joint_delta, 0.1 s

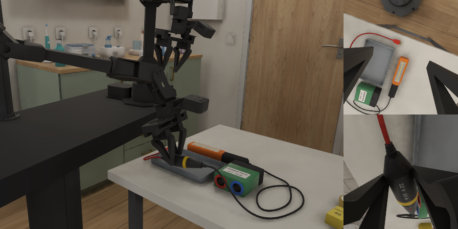R joints 53 49 54 -16 67 58, 461 -26 55, 31 0 -95, 0 100 0, 27. L joints 44 10 81 9 88 36, 338 160 236, -9 -12 -99, 12 98 -13, 63. Camera 783 -650 371, -45 84 -28, 88 48 3

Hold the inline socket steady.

R511509477482501435490 L473500523534469416500
